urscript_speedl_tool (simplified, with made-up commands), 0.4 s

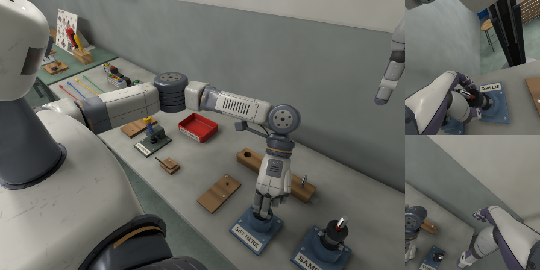R 272 190 310, 0 100 0, 71 0 71, 96, tips 15 -12 123, 21 106 124, 4 106 125, -13 107 122, -28 104 102. L 115 547 341, 0 100 0, 36 0 93, 42, tips 15 -19 124, 24 -76 125, 6 -76 125, -10 -40 66, -21 -39 59. Camera 674, -6 66 75, 100 8 0

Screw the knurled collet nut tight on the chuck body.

right: speedl(in_tool([0.000, 0.000, 0.000, 0.00, 0.00, 0.00]), a=5)
right: rq_move(0)
right: set_thumb([0.000, 0.000, 0.000])
right: set_index([0.000, 0.000, 0.000])
right: set_middle([0.000, 0.000, 0.000])
right: set_ring([0.000, 0.000, 0.000])
right: set_little([0.000, 0.000, 0.000])
left: speedl(in_tool([-0.002, -0.001, 0.001, 0.00, 0.00, -0.03]), a=5)
left: rq_move(152)
left: set_thumb([0.000, 0.009, 0.001])
left: set_index([0.000, 0.010, 0.002])
left: set_middle([0.000, 0.012, 0.001])
left: set_ring([0.000, 0.000, 0.003])
left: set_little([0.000, 0.000, 0.000])
